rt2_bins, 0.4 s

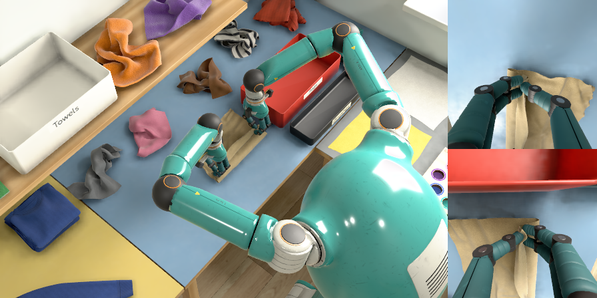R 506 -164 34, -4 0 -100, -100 -3 4, 0, tips 0 -6 143, 12 8 145, -12 7 145. L 504 49 34, -3 -1 -100, 100 4 -3, 0, tips 0 5 143, 12 -7 145, -12 -7 145. Base. Camera -223 768 1614, 39 -41 -82, -76 -65 -4

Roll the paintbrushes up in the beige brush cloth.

0 131 128 128 128 127 128 254 128 126 129 128 130 129 128 130 129 131 128 128 129 128 129 255 128 137 132 128 121 131 128 121 131 128 128 128
